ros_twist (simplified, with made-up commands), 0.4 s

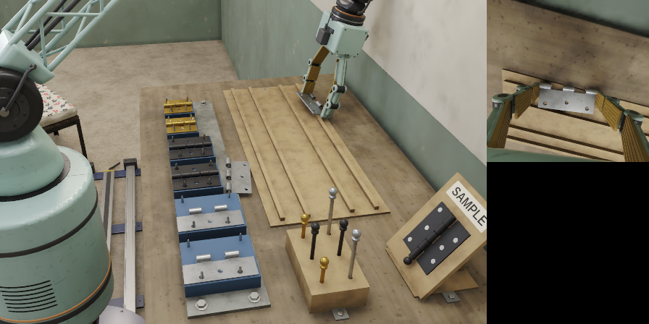R 328 -744 23, 2 23 -97, -99 -11 -5, 127. Base. Camera -881 -303 659, 82 -15 -56, -18 -98 1

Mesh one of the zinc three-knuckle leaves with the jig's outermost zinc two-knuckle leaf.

twist: {linear: {x: 0.001, y: -0.004, z: 0.017}, angular: {x: 0.00, y: 0.00, z: 0.00}}
gripper: {position: 0.117}
cmd_vel: {linear: {x: 0.000, y: 0.000}, angular: {z: 0.000}}
